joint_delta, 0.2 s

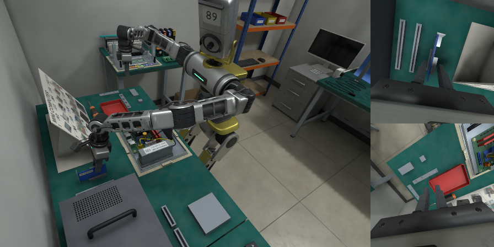R joints 106 78 -86 120 -77 105 -121, 341 -330 220, 0 0 -100, 25 97 0, 16. L joints 94 5 -118 45 103 -66 40, 628 91 62, 21 5 -98, 1 -100 -5, 28. Torso joints 373. Base. Camera 677 675 777, -47 -60 -64, -84 52 13

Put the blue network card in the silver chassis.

L500500500500500500500472 B500500500
